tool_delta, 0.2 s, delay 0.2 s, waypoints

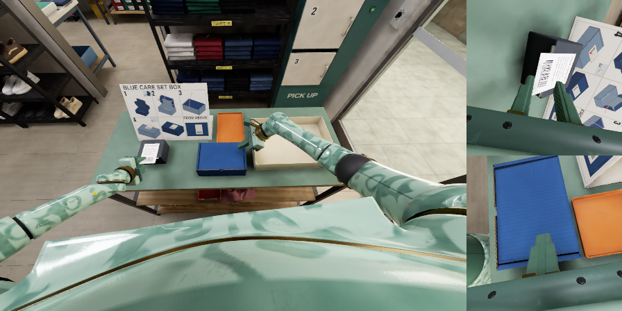R 36 613 400, -63 78 2, -5 -6 100, 0. L -414 640 325, -4 69 73, -4 -73 68, 30. Base. Camera 1546, 0 87 49, 100 0 0

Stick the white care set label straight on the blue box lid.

R498499502504502506500 L499500499501500500501 B500500499
